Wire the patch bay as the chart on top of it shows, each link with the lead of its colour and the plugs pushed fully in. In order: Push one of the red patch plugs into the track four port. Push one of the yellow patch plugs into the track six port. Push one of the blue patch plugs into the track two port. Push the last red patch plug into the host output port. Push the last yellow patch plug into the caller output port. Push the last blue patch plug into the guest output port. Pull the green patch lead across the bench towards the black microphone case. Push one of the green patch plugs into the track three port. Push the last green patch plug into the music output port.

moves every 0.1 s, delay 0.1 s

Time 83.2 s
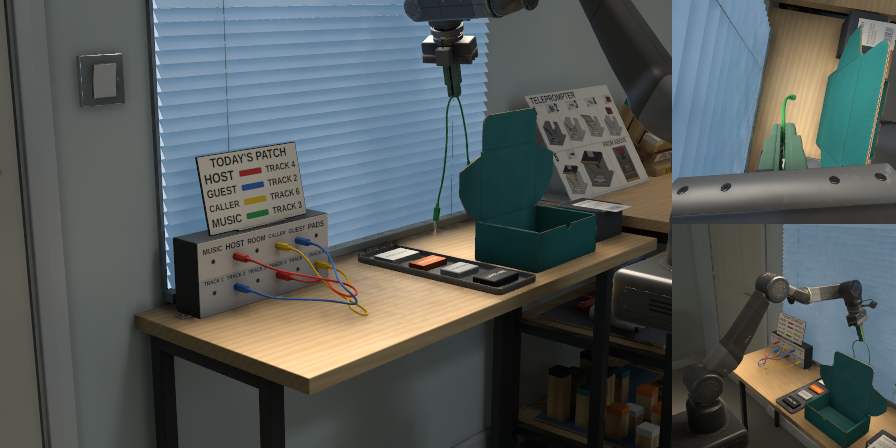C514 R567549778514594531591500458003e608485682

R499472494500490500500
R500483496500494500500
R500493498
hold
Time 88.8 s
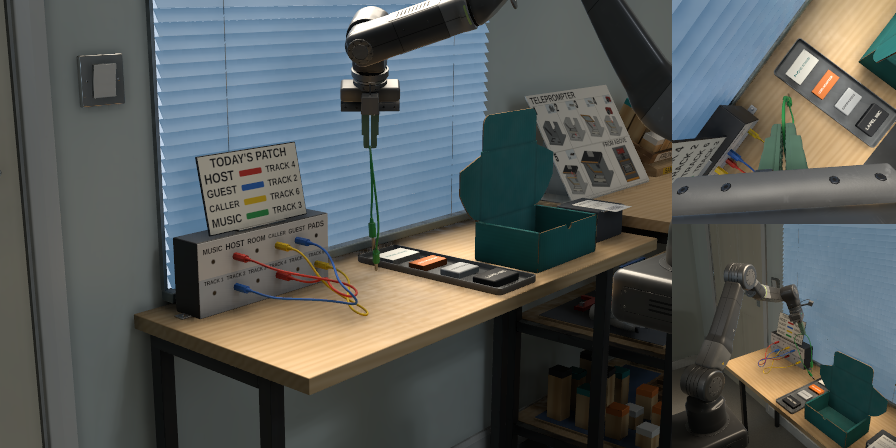C514 R521575708501595533600500499003e593480649

R528537475499497500500
R530537475499497500500
R530537475499497500500
R530536475499496500500
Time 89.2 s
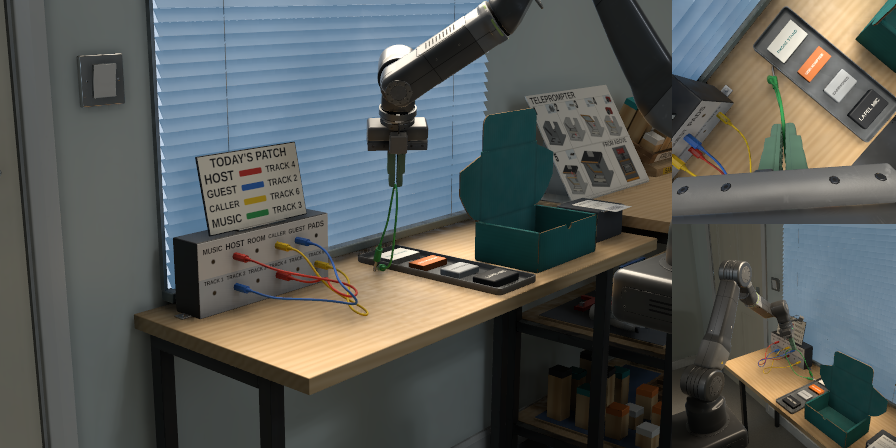C514 R532590698499595532600500503003e595477646

R530537475499496500500
R529538475500496500500
R529538476500495500500
R528537477499495500500
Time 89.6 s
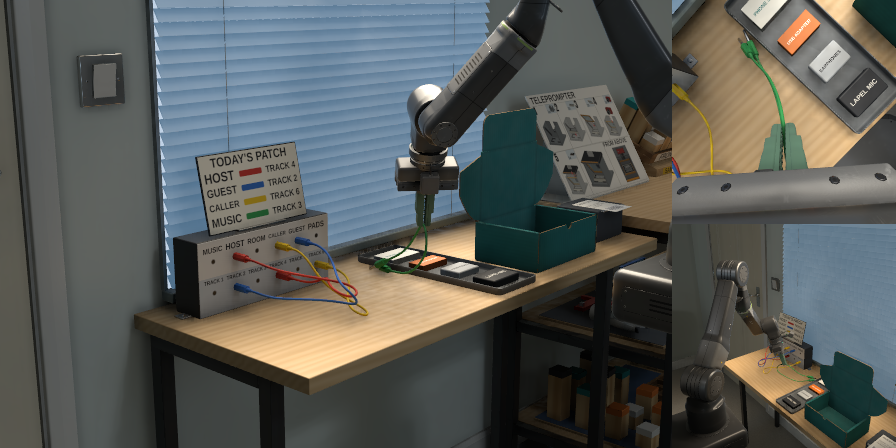C514 R544607687497595531600500509003e594478643

R527535478499496500500
R525534481500496500500
R521531483500496501500
R518527485500497501500
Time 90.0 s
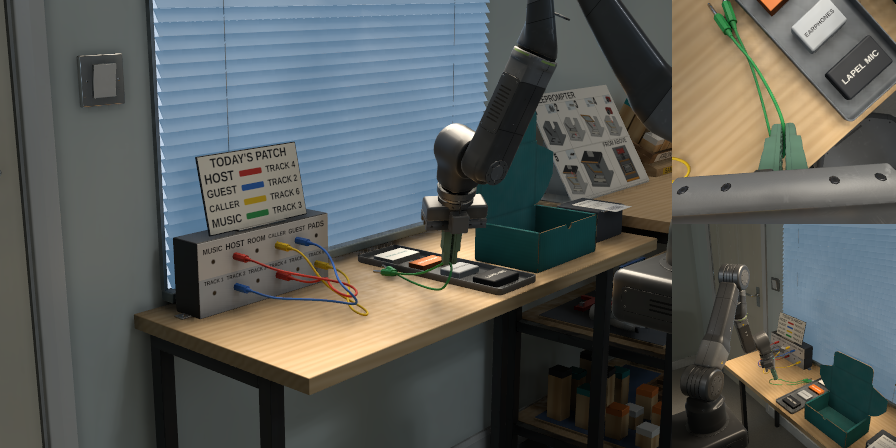C514 R556625677495595531599500516003e586484643

R516523487499498500500
R513520489499498500500
R510515492
R508512495
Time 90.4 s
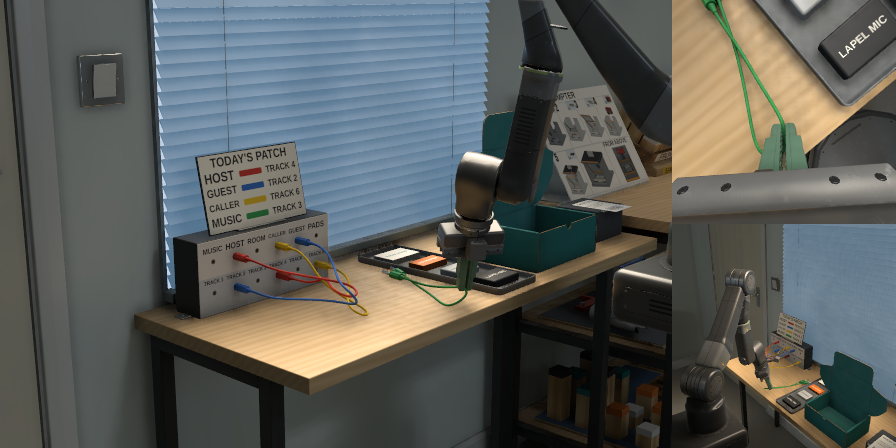C514 R561633672495595531598499519003e582488647

R505507497500499501500
R503504498
hold
R501500500
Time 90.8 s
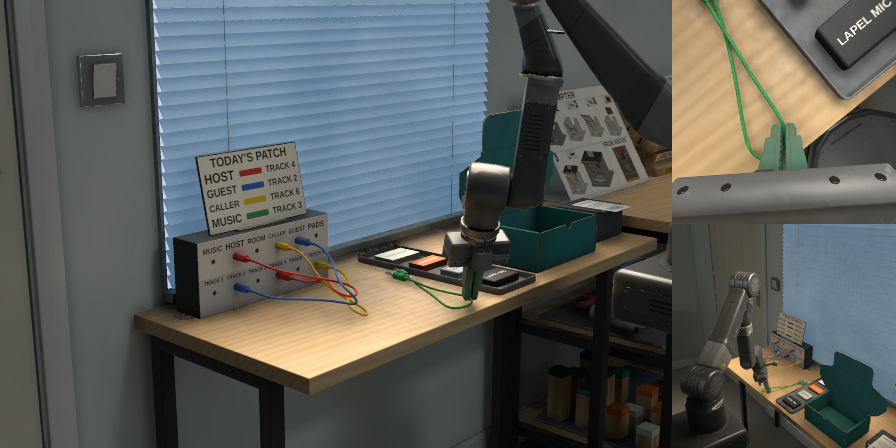C514 R562636671494595531598500520003e581491651

hold
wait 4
R501499501
hold
hold
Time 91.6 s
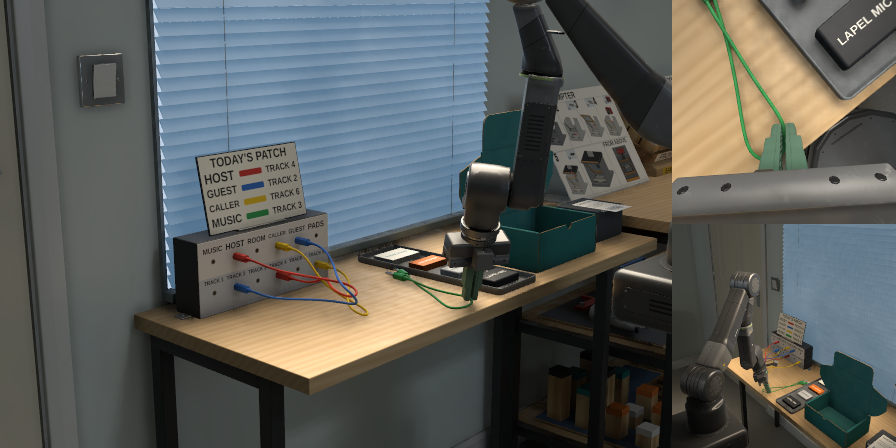C514 R563636671494595531598500520003e581491651

hold
R501500500500500500527
hold
hold
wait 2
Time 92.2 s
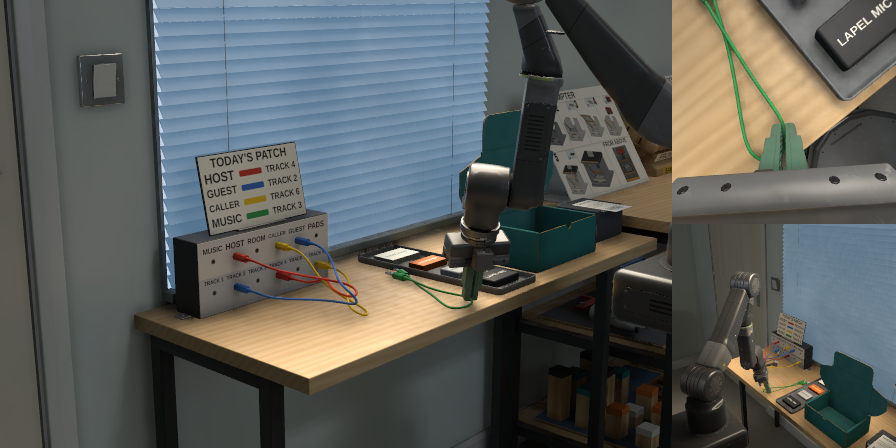C514 R563636671494595531598500520014e581491652

hold
R501495499
R501488496
R500477496500499500500
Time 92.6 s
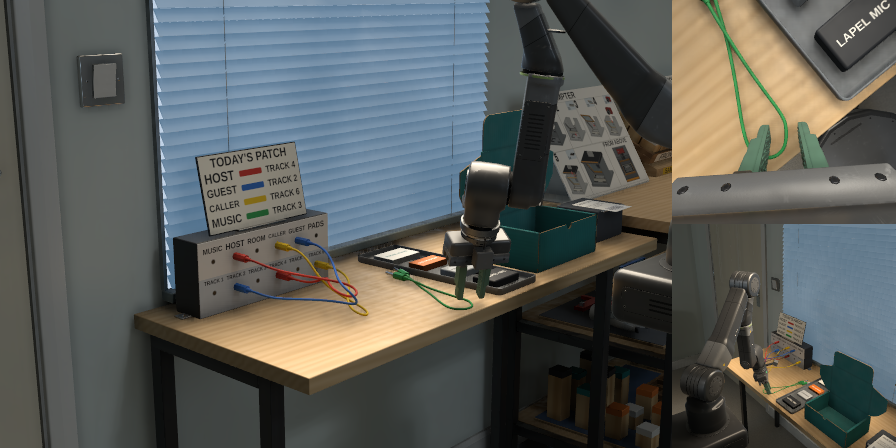C514 R563635671494595531598500520030e581491651

R497466498500497500500
R489468510501493500500
R476482530502488500500
R468493545503485501500
